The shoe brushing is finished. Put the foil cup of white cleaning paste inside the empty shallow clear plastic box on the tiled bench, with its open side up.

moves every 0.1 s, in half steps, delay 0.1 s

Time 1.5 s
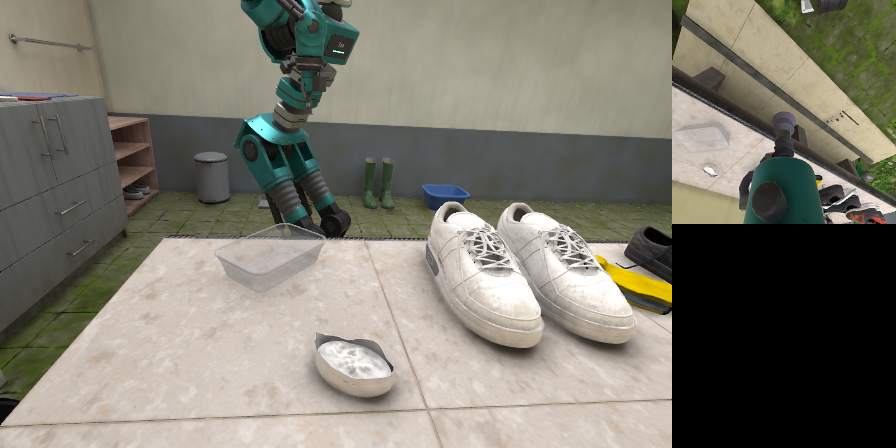C523 R482519470500600500551500586040e428432454

hold
R500506500
R500520500e493532496
R496536500503502504500e455610491
R497550501503500504500e456638484
R500558500502498505500e491598482
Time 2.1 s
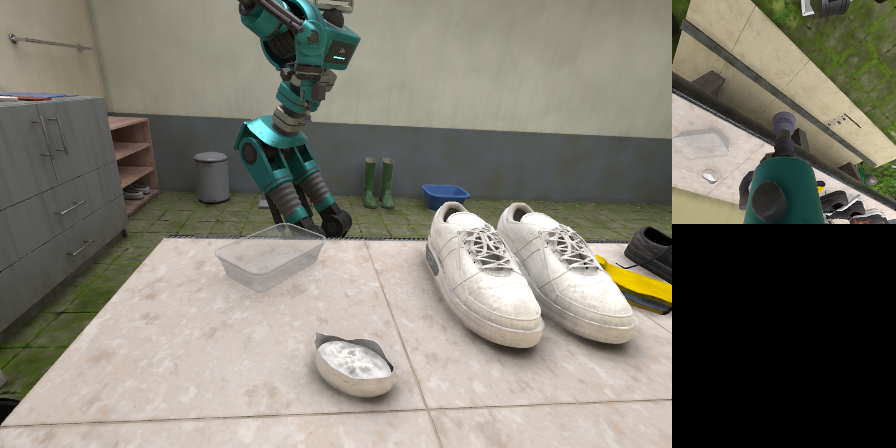C523 R481527470498600502552499586040e422450452

R499554502504500506500e511556488
R496544503504500506500e510538494
R496542503e509536496
R497542501503500504500e509536496
R497536501503500504500e506532496
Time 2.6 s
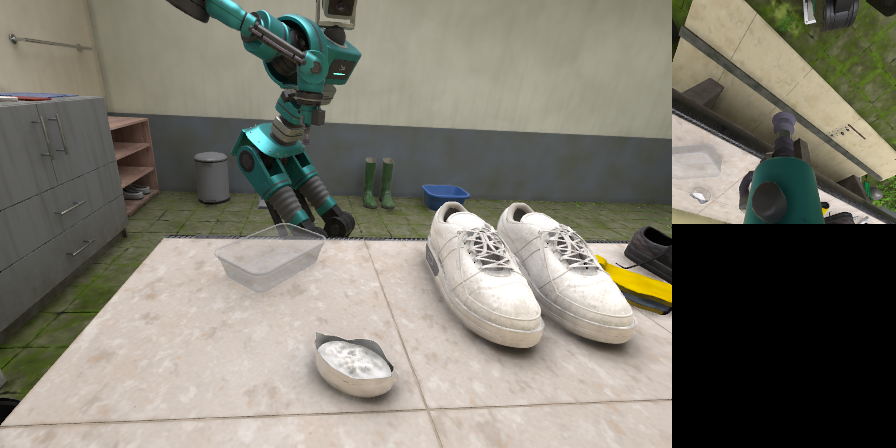C523 R481540471493600504551500586040e424463450

R497532501501500503500e505528498
R500524500501500503500e503520504
hold
R500500500
hold
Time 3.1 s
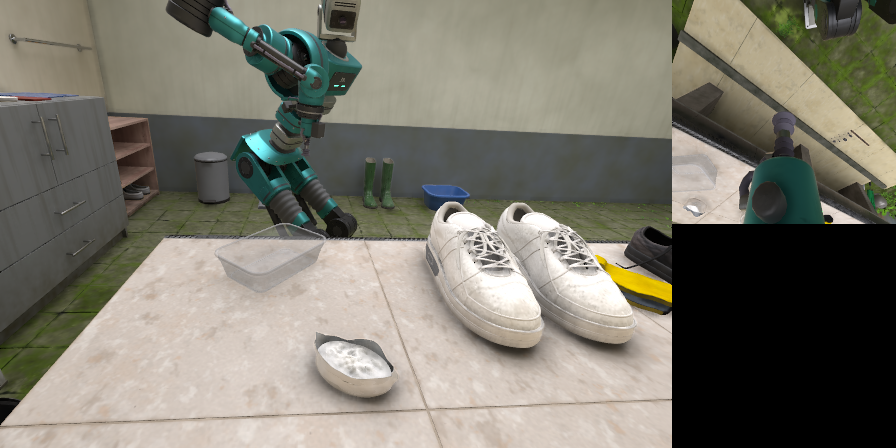C523 R481545471492600505551500586040e425467450

hold
hold
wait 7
Re495510502
Re486524502
Re484530501
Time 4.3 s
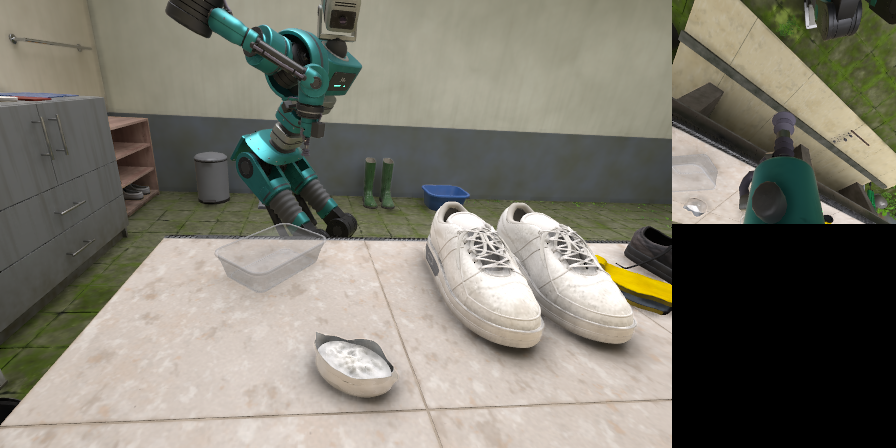C523 R480545471492600505551500586040e424469450

Re489526499
hold
Re496514500
hold
hold
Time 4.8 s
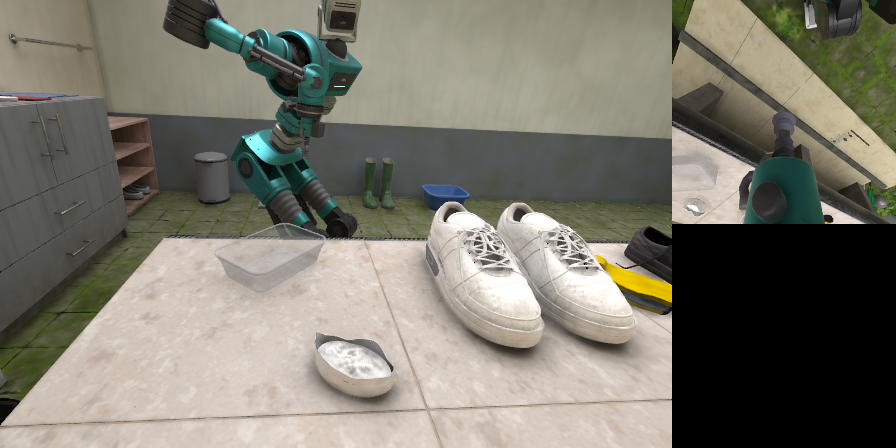C523 R480545471491600505551500586040e422474450

Re497508501
hold
hold
hold
R501500498
hold
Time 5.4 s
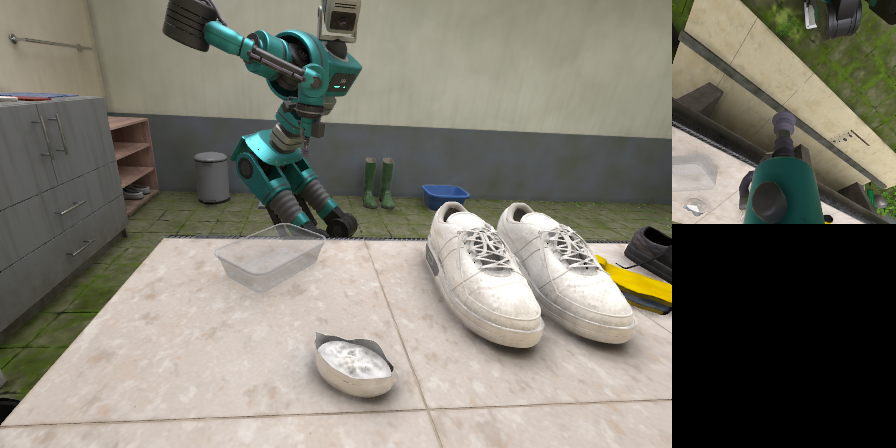C523 R481545471492600505551500586040e421475450

hold
hold
R501500494498502499500
R502500483494506499500
R505500464488514496500
R509498448484518496500
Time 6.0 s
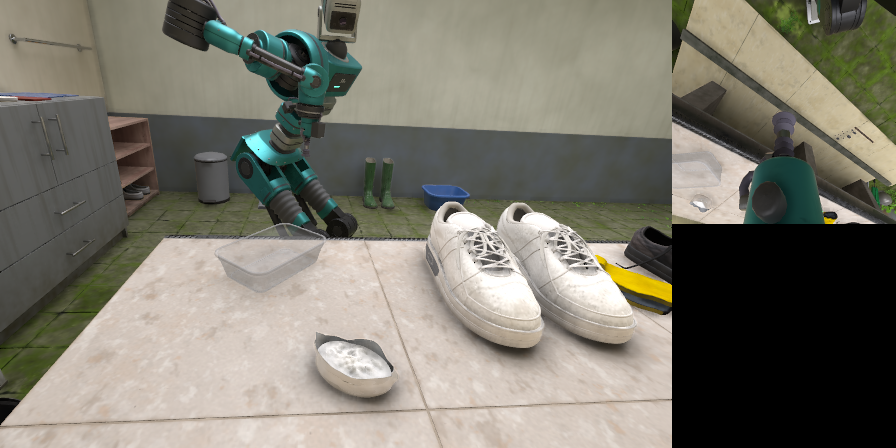C523 R481545466493600501556503583040e421474451

R510498437480522494500
R511500429479526494500
R511498425477526493500
R511498425476526490500
R511498427477526488500
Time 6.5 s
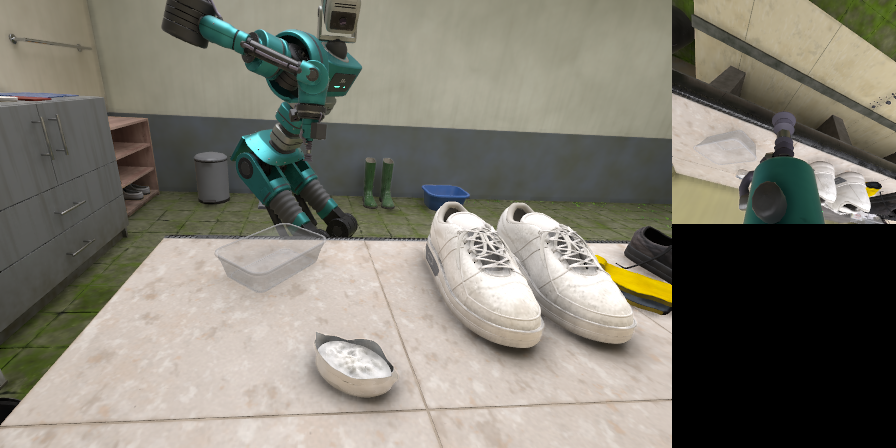C523 R484544447498598482574514566040e420473451

R511498425477526488500
R513498426478526486500e503514495
R511498427478526486500e503514495
R511498427479526485500e505512494
R511498425480524483500e504516493
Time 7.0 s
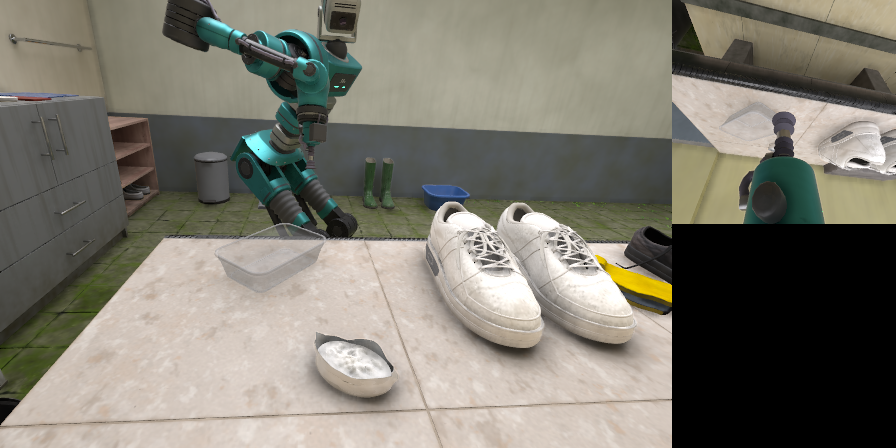C523 R487544427503593462590514542040e421476450

R511498425480524483500e506514492
R512500428478524482500e510514489
R512498428479522480500
R512498428481520481500
R509500435482520482500
